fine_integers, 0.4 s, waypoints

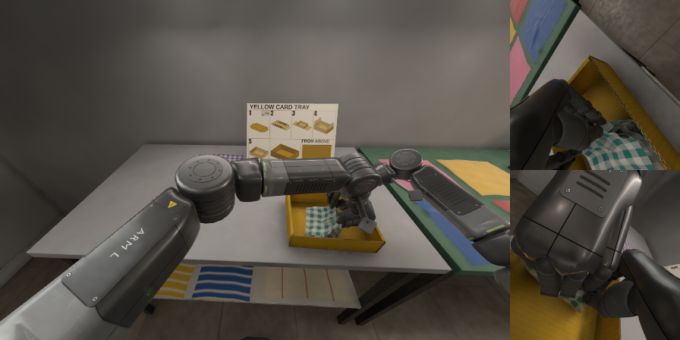R 505 -251 909, 1 27 -96, 3 96 27, 0, tips 20 41 125, 22 55 127, 8 51 126, -13 47 121, -27 49 110. L 433 -251 909, 24 26 -94, 3 96 27, 0, tips 11 -41 124, 22 -50 125, 2 -49 126, -13 -47 121, -27 -49 109. Base. Head 2 34. Camera 119 0 1355, 78 3 -62, 4 -100 -1
50511,-25144,90894,445,31099,4235,0,1963,4142,12478,2225,5463,12680,838,5081,12567,-1263,4723,12122,-2749,4907,10967,43317,-25058,90851,938,28779,3951,0,1149,-4078,12411,2175,-4966,12548,167,-4909,12583,-1284,-4659,12117,-2710,-4867,10932,0,0,0,364,5944

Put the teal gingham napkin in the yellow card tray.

50418,-26923,88537,444,31308,2545,0,2058,7936,10356,1858,2990,11511,482,3972,11988,-1261,4709,12114,-2750,4901,10967,43189,-26751,88518,777,28980,2426,0,2023,-7795,10339,1862,-2731,11439,547,-3730,11880,-1281,-4644,12110,-2701,-4864,10932,-1,-14,-1,335,5944
